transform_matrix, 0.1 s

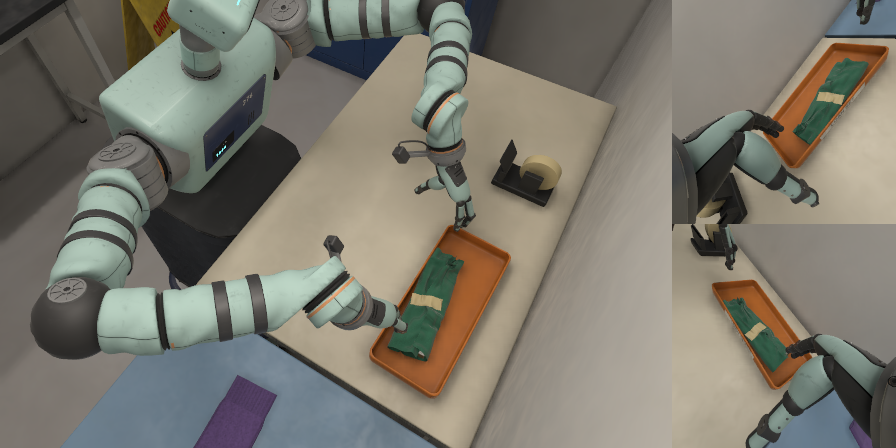R 541 -190 137, -31 13 -94, 91 34 -25, 81, tips 10 -25 96, 18 94 102, 3 97 104. L 551 65 129, -22 -3 -98, -96 20 21, 81, tips 13 10 103, 18 -89 104, 4 -89 105. Base. Camera 654 -457 883, -28 44 -85, 85 52 -1
right matrix: -0.288 0.905 -0.312 0.541 0.931 0.341 0.128 -0.190 0.222 -0.254 -0.941 0.137; gripper: 0.081; thumb: 0.010 -0.025 0.096; index: 0.018 0.094 0.102; middle: 0.003 0.097 0.104
left matrix: -0.187 -0.958 -0.219 0.551 -0.980 0.198 -0.028 0.065 0.070 0.209 -0.975 0.129; gripper: 0.081; thumb: 0.013 0.010 0.103; index: 0.018 -0.089 0.104; middle: 0.004 -0.089 0.105
base: 0.000 0.000 0.000

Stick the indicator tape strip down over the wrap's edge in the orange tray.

right matrix: -0.288 0.904 -0.317 0.500 0.931 0.342 0.127 -0.201 0.223 -0.259 -0.940 0.155; index: 0.018 0.095 0.102; middle: 0.004 0.097 0.104
left matrix: -0.188 -0.957 -0.222 0.525 -0.980 0.198 -0.026 0.092 0.069 0.213 -0.975 0.148; gripper: 0.080; index: 0.018 -0.090 0.104
